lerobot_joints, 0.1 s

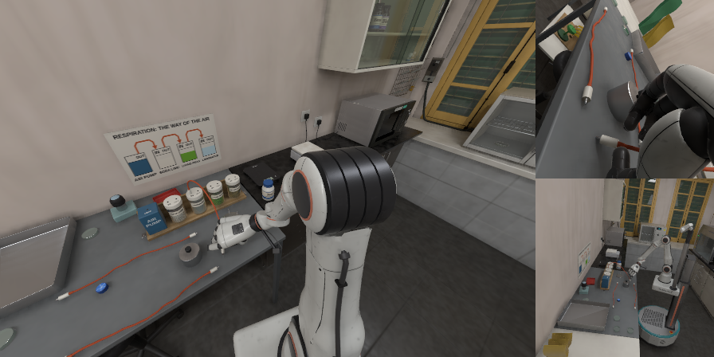R joints 5 10 138 -81 -68 27, 472 171 43, 39 30 -87, -13 95 27, 13, tips 25 42 154, 25 91 156, 9 61 105, -14 57 94, -30 56 84. Torso joints 499. Base. Camera 23 130 719, 75 -25 -62, -31 -95 0
{"j1.pos": 5.5, "j2.pos": 9.7, "j3.pos": 138.5, "j4.pos": -81.3, "j5.pos": -67.6, "j6.pos": 27.1, "grip.pos": 10, "thumb_x.pos": 24.6, "thumb_y.pos": 42.1, "thumb_z.pos": 154.3, "index_x.pos": 24.9, "index_y.pos": 91.5, "index_z.pos": 156.2, "middle_x.pos": 9.2, "middle_y.pos": 61.5, "middle_z.pos": 105.2, "ring_x.pos": -13.9, "ring_y.pos": 56.9, "ring_z.pos": 94.1, "little_x.pos": -30.4, "little_y.pos": 55.6, "little_z.pos": 84.1, "t1.pos": 499.4, "forward.pos": 0.0, "left.pos": 0.0, "turn_left.pos": 0.0}

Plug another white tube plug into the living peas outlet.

{"j1.pos": 4.2, "j2.pos": 12.9, "j3.pos": 138.2, "j4.pos": -79.2, "j5.pos": -67.4, "j6.pos": 22.9, "grip.pos": 10, "thumb_x.pos": 24.6, "thumb_y.pos": 42.1, "thumb_z.pos": 154.3, "index_x.pos": 24.9, "index_y.pos": 91.3, "index_z.pos": 156.1, "middle_x.pos": 9.2, "middle_y.pos": 61.5, "middle_z.pos": 105.4, "ring_x.pos": -14.0, "ring_y.pos": 57.0, "ring_z.pos": 94.3, "little_x.pos": -30.0, "little_y.pos": 55.6, "little_z.pos": 84.1, "t1.pos": 499.4, "forward.pos": 0.1, "left.pos": -0.1, "turn_left.pos": 0.0}
